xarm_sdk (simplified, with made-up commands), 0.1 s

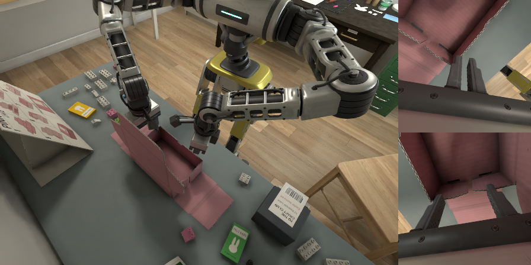R 470 -76 81, -1 0 -100, 99 -13 -1, 72. L 429 113 112, 0 -15 -99, -94 -34 6, 11. Base. Camera 764 325 699, -52 -33 -79, -58 81 5
right.set_servo_cartesian([470.4, -76.0, 80.5, -179.2, -0.1, 82.7])
right.set_gripper_position(555)
left.set_servo_cartesian([429.0, 113.3, 111.8, 176.8, -8.3, -69.4])
left.set_gripper_position(82)
base.move(0.0, 0.0, 0.0)

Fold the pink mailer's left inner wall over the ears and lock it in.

right.set_servo_cartesian([469.2, -76.2, 72.7, -179.2, 0.0, 82.7])
left.set_servo_cartesian([433.3, 135.9, 113.4, 176.2, -5.9, -60.7])
left.set_gripper_position(66)
base.move(0.1, 0.0, 0.0)
